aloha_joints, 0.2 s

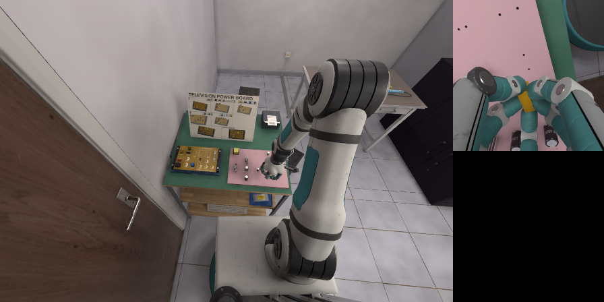R joints 8 32 131 -1 17 -110, 432 -53 81, 0 -1 -100, -22 98 0, 15, tips 0 -17 146, 9 -3 145, 6 8 146, -11 17 145, -12 -4 146. Torso joints 761. Base. Camera 14 184 897, 58 -1 -82, -2 -100 0
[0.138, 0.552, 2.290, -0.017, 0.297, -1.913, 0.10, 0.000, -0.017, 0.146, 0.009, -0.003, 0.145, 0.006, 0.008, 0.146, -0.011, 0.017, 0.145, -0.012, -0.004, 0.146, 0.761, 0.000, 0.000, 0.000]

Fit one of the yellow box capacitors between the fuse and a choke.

[0.024, 0.522, 2.266, 0.011, 0.353, -1.824, 0.00, 0.000, 0.003, 0.134, -0.018, 0.005, 0.124, -0.012, -0.016, 0.123, 0.004, -0.007, 0.127, 0.018, 0.005, 0.122, 0.761, 0.000, 0.000, 0.000]
